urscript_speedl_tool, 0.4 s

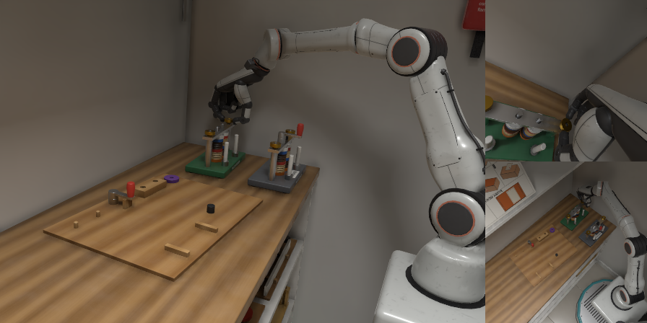R -15 301 1292, 1 100 1, -82 0 57, 17, tips 24 39 155, 24 93 157, 9 61 105, -14 57 93, -31 56 84. Base. Camera 1276, 3 31 95, 100 -9 0

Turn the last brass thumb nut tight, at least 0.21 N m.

speedl(in_tool([0.001, 0.002, 0.001, 0.01, 0.00, -0.56]), a=5)
rq_move(230)
set_thumb([0.000, -0.003, 0.000])
set_index([0.000, -0.006, 0.000])
set_middle([0.000, 0.000, 0.000])
set_ring([0.000, 0.000, 0.000])
set_little([0.000, 0.000, 0.000])
set_base([0.000, 0.000, 0.000])
